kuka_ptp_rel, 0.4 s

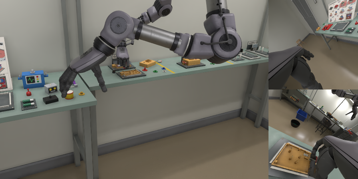R joints -20 37 84 77 -74 -111, 203 -411 50, 0 0 -100, -5 100 0, 7, tips 15 29 108, 22 59 109, 5 44 64, -12 42 58, -28 39 52. L joints -10 30 119 21 -69 15, 435 380 272, 0 0 -100, -100 0 0, 96, tips 15 12 123, 26 -105 124, 5 -106 125, -16 -106 122, -40 -102 103. Torso joints 680. Base. Camera 409 1075 587, -16 -90 -41, -99 17 3

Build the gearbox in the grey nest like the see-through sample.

R: PTP_REL {A1 1.51, A2 -1.63, A3 -2.06, A4 -1.95, A5 -2.05, A6 -3.43}
R: GRIP(0.0)
L: PTP_REL {A1 0.04, A2 -0.05, A3 -0.02, A4 -0.02, A5 -0.02, A6 -0.03}
